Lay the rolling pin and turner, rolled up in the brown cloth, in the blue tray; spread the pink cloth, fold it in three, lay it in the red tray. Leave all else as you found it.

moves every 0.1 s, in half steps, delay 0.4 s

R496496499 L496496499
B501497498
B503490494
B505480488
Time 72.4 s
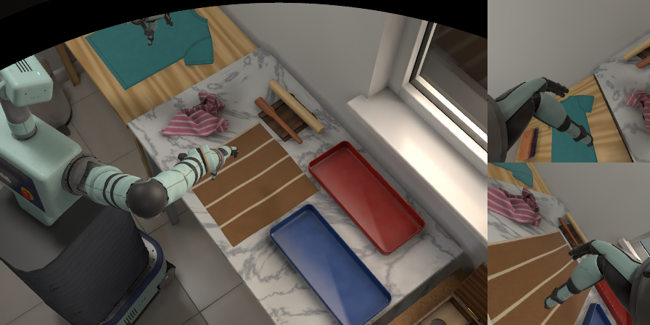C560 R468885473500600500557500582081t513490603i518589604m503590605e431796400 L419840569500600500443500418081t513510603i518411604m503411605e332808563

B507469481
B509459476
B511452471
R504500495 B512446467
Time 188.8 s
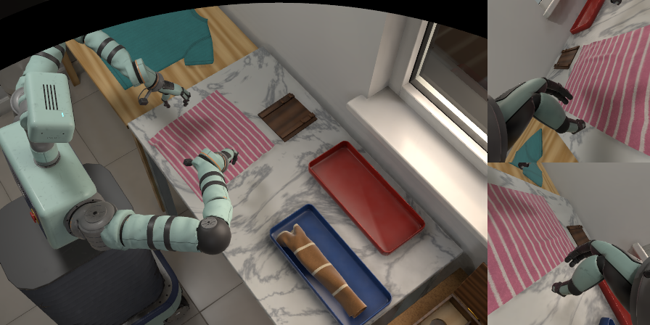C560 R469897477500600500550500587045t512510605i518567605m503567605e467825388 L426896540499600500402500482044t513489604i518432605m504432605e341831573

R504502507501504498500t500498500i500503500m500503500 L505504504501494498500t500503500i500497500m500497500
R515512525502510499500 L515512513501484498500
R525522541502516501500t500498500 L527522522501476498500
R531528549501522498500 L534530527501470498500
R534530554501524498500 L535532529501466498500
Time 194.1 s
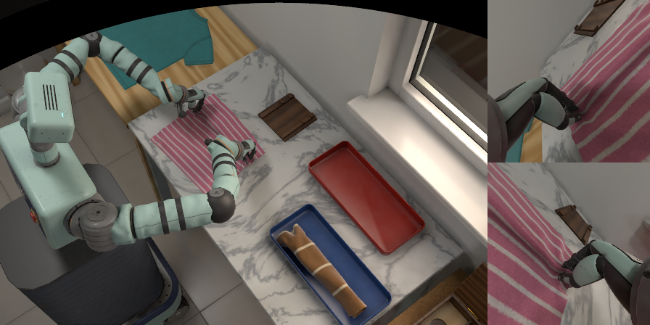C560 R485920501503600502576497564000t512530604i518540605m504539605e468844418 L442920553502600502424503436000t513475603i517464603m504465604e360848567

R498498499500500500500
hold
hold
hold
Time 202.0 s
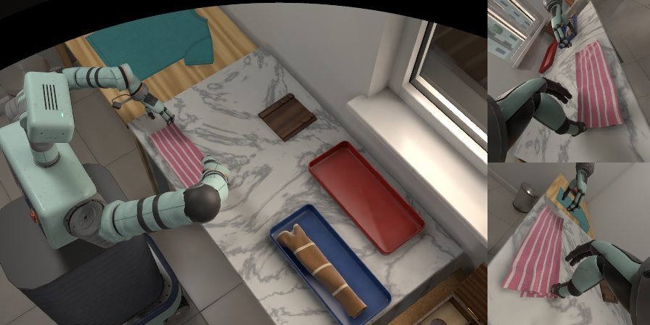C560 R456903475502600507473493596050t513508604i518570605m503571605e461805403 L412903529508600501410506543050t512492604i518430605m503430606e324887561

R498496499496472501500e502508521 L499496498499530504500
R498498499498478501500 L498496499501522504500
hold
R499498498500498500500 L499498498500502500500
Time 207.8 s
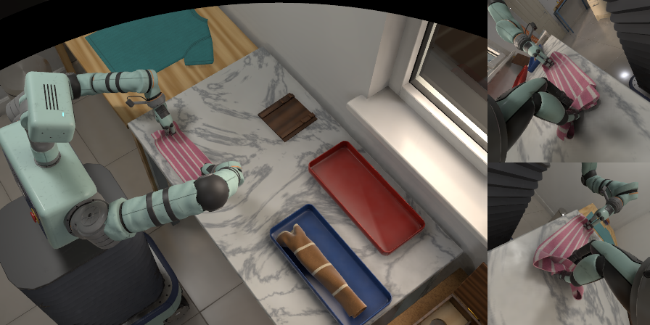C560 R455915476498600503438497578002t511533604i518547604m504546606e465815413 L417916526502600498438503578001t513472605i517459605m504458605e334890558

R523426515e492484483 L523428515e537454517
R519434512e496490486 L519434514
R514450508e499496489 L512450510
R505474504e501502496 L505474504
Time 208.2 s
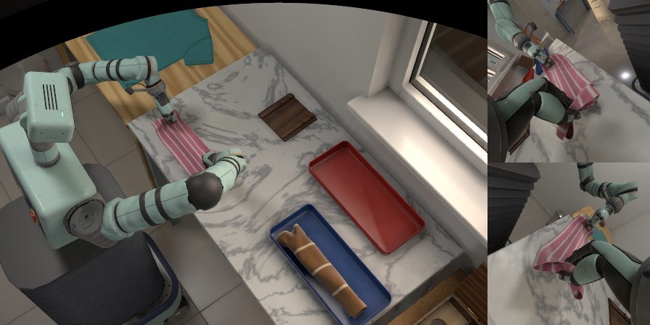C560 R458901478498600503438497578002t511533604i518547604m504546606e462807410 L420901528502600498438503578001t513472605i517459605m504458605e339882563

hold
hold
hold
hold
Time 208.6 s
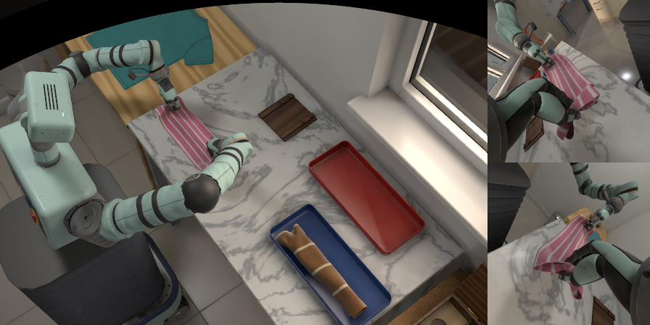C560 R463887481498600502438497578002t511533604i518547604m504546606e461804406 L424887531502600498438503578001t513472605i517459605m504458605e346873566

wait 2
R499498498 B501499500
B503493500
B506484500
B509476501
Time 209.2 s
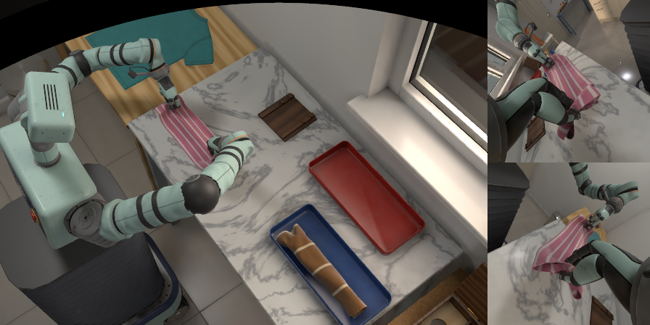C560 R463886481498600502438497578002t511533604i518547604m504546606e461804405 L424887531502600498438503578001t513472605i517459605m504458605e346872566

B512468501
B515460501
B518453501
B521447501
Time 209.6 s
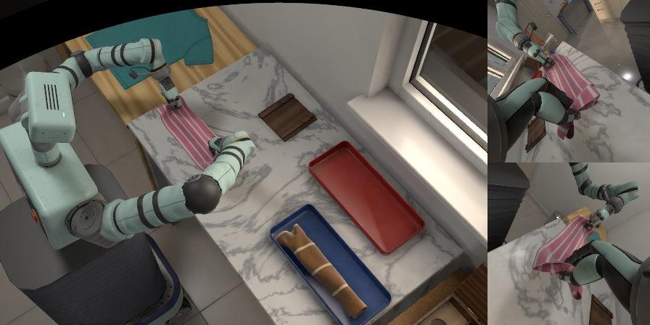C560 R465886480498600502438497578002t511533604i518547604m504546606e464804403 L426887530503600497438504578001t513472605i517459605m504458605e349873564

B522443500
B523440500
B524437501
B525436501
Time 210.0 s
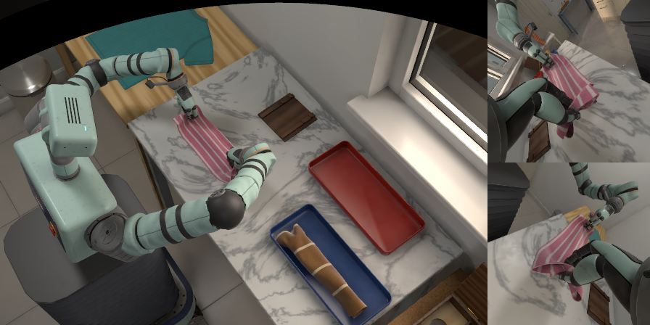C560 R480886470498600502438497578002t511533604i518547604m504546606e479804394 L442887519502600498438503578001t513472605i517459605m504458605e364872554

B525436501
B524438501
B523441501
B522444501
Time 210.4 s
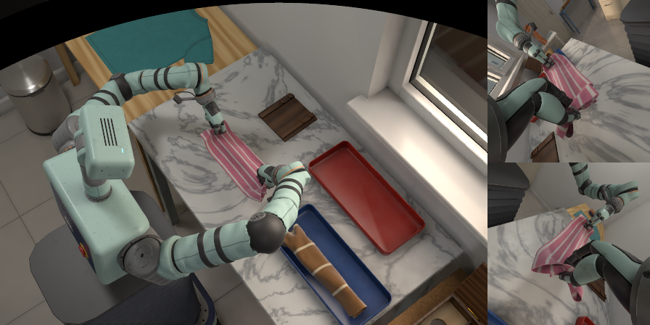C560 R504886454498600502438497578002t511533604i518547604m504546606e502804378 L465887503502600498438503578001t513472605i517459605m504458605e386872538

B520449501
B517455501
B514462501
B512470500
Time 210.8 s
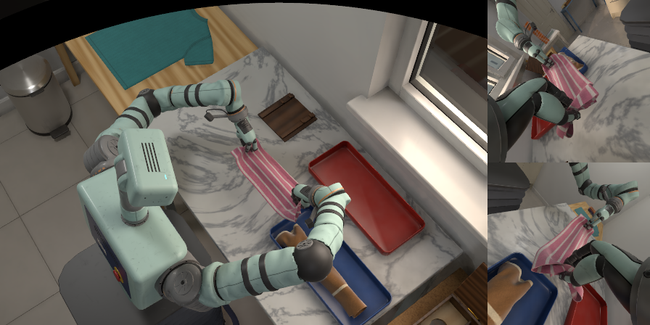C560 R528887438497600502437496578002t511533604i518547604m504546606e526804362 L489887487502600498437503578001t513472605i517459605m504458605e410872522

B509478500
B505486500
hold
hold
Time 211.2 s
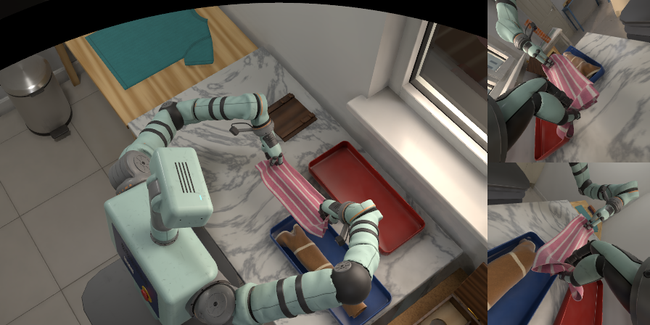C560 R546887426497600503437496578002t511533604i518547604m504546606e544804350 L507887475502600498437503578001t513472605i517459605m504458605e428872510

hold
hold
hold
hold
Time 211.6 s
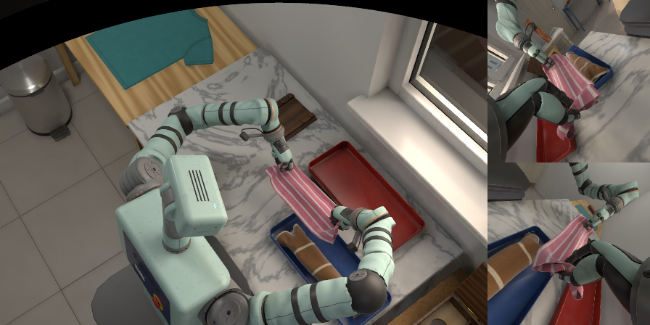C560 R552887422497600502437496578002t511533604i518547604m504546606e550804346 L513887471502600498437503578001t513472605i517459605m504458605e434872506

hold
hold
R502498501 L502498501
R527502506504502495500 L529502508504502495500
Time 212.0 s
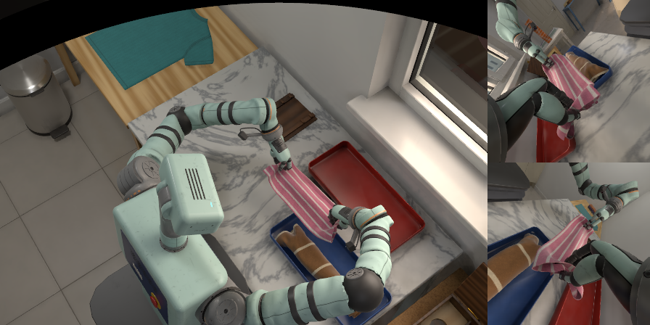C560 R551886423498600502437497578002t511533604i518547604m504546606e550804347 L512887471502600498437503578001t513472605i517459605m504458605e434873506

R555508512508502488500 L560508516510502488500
R577514516511504484500 L584514521513502485500
R588516520513504483500 L595514526513504483500
R592514521514504481500 L596514526514504481500
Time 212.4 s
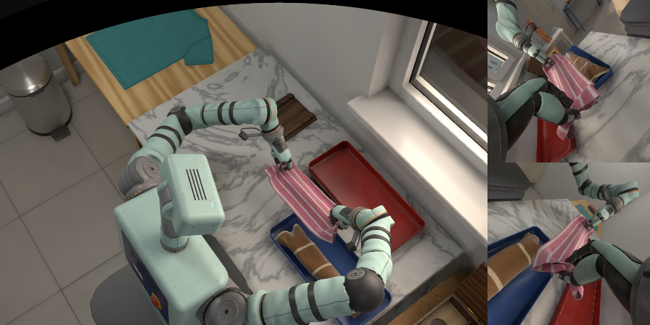C560 R552887423498600502437497578002t511533604i518547604m504546606e550804347 L513887471502600498437503578001t513472605i517459605m504458605e434873506

R588516520514506479500 L595516526514504481500
R582524520512506481500 L588524526513502483500
R573534522511504484500 L576534525513502485500
R553548520507502490500 L556548523510500488500
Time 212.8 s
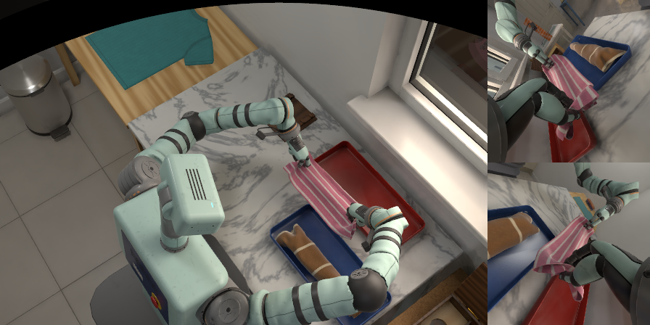C560 R568890427508599510439497579002t511533604i518547604m504546606e553810349 L530890477512599505440503580001t513472605i517459605m504458605e446874501

R535558517 L538558520
R525562516 L525562516
R519562514 L517562513
R512556510 L511556512502500499500
